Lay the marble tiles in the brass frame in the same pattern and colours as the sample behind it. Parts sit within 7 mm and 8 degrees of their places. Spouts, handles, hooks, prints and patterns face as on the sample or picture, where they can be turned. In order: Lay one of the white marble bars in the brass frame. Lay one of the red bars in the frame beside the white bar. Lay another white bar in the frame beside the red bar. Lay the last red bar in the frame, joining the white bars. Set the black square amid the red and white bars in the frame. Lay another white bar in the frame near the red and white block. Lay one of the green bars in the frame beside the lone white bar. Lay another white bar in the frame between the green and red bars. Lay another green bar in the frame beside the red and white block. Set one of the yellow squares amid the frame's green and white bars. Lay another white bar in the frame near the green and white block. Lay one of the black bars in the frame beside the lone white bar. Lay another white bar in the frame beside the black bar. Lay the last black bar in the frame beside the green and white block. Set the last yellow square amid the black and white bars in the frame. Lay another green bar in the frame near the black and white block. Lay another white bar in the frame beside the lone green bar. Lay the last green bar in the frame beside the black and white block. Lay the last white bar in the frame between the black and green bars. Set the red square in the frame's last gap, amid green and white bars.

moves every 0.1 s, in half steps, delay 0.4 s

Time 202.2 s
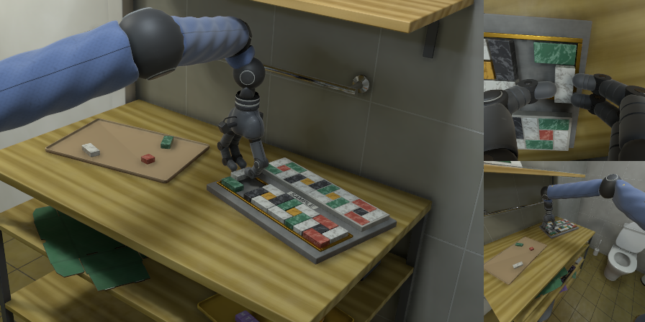C526 R509687615500600500438500578020t500478659i515520660m485520660e461576518

Rt500498500i500503500m500503500
Rt500497500
Rt500498500
hold
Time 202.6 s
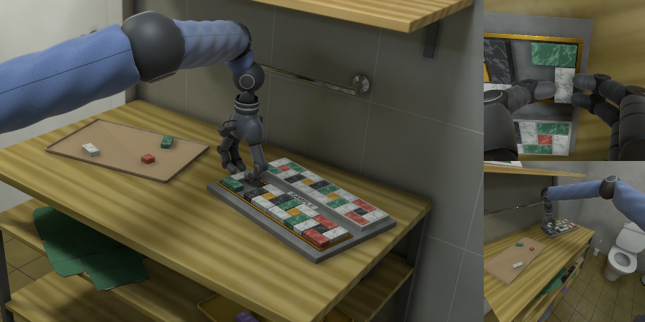C526 R509689615500600500438500578020t500477659i515520660m485520660e462577518

R498496500
hold
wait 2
R496490498
R496480500
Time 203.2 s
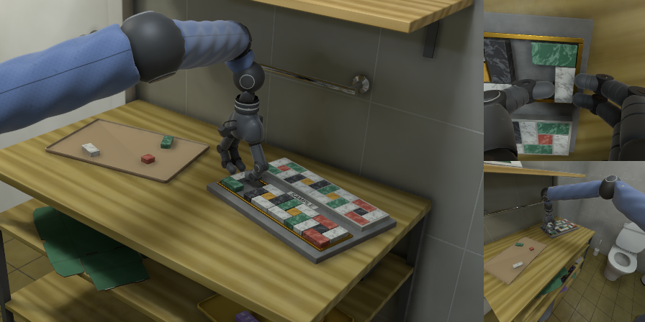C526 R509689615500600500438500578025t500475659i515523660m485523660e462577518

R489472509500494500500
R478468520500488500500
R463470535500482500500
R448472551500478500500e474486544
R435480566500474500500e467488557
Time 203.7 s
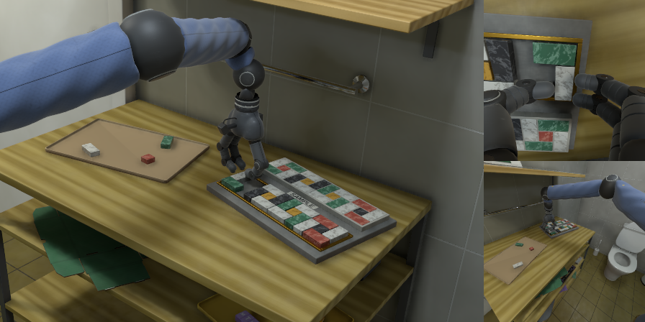C526 R509686615500600500438500578025t500475659i515523660m485523660e462576518

R426488576500470500500
R422496579500470500500
R422498577502470500500
R422496577502472500500
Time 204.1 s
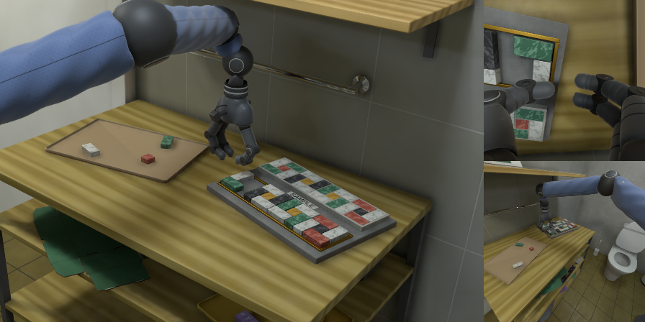C526 R500681624500600500427500568025t500475659i515523660m485523660e458572523

R422496577500472500500e450504574
R420496579500470500500e442502579
R422496579502470500500
R428506572502470500500
